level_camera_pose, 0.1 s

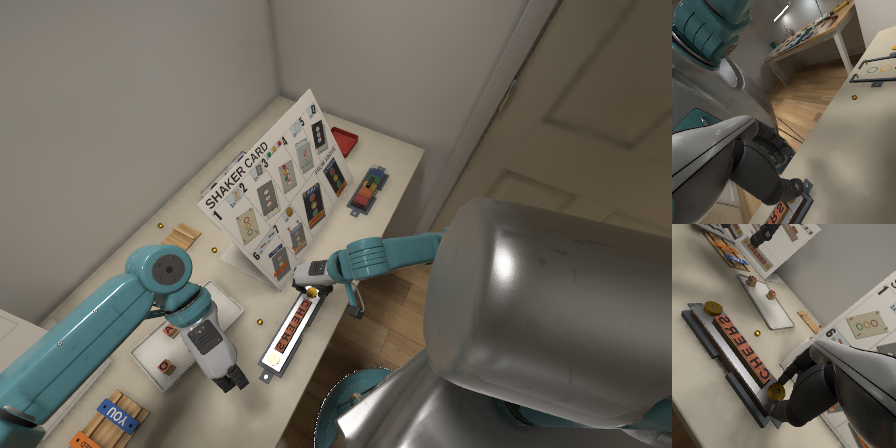R -27 683 252, 0 100 0, -97 0 24, 15, tips 14 26 124, 16 68 125, 7 44 70. L -167 585 78, 0 100 -6, -69 4 72, 34, tips 15 -22 124, 24 -71 125, 6 -71 125. Base. Camera 1528, 4 84 54, 100 -4 0
R493671313500600500403500524015t500500500i500500500m500500500 L458646270500600494431504572034t500500500i500500500m500500500 B500500500

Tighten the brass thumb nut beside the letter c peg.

R493671313500600500403500524011t487504500i513496500 Lm500499500
